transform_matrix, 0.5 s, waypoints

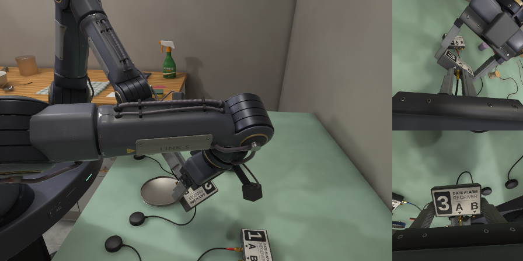R 547 -82 105, -42 30 -86, -57 -82 0, 84. L 520 -66 123, 66 -46 -60, -21 -87 44, 15. Camera 640 -515 467, -18 87 -46, 98 21 1
right matrix: 0.704 -0.570 -0.423 0.547 -0.486 -0.822 0.297 -0.082 -0.517 -0.004 -0.856 0.105; gripper: 0.084
left matrix: 0.722 -0.206 0.661 0.520 0.170 -0.873 -0.457 -0.066 0.671 0.442 -0.595 0.123; gripper: 0.015

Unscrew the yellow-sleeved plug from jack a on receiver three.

right matrix: 0.704 -0.570 -0.423 0.548 -0.486 -0.822 0.297 -0.081 -0.517 -0.004 -0.856 0.106; gripper: 0.072
left matrix: 0.171 -0.728 0.664 0.521 -0.682 -0.573 -0.453 -0.065 0.711 -0.376 -0.595 0.122
